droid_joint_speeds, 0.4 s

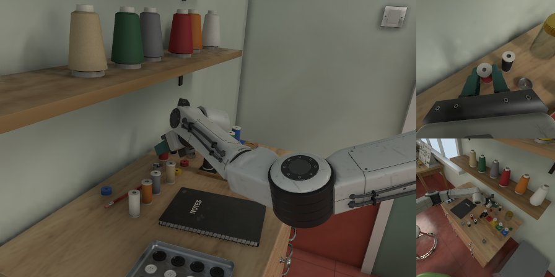R joints 4 71 79 75 -54 -42 161, 809 -553 889, 35 -74 -58, -90 -43 0, 29. Torso joints 337. Base. Camera 975 344 1281, -29 -88 -36, -96 29 7

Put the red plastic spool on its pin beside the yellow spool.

[-0.10, 0.08, -0.09, 0.73, 0.42, -0.59, -0.73, 0.73, 0.000, 0.000, 0.000, 0.000]
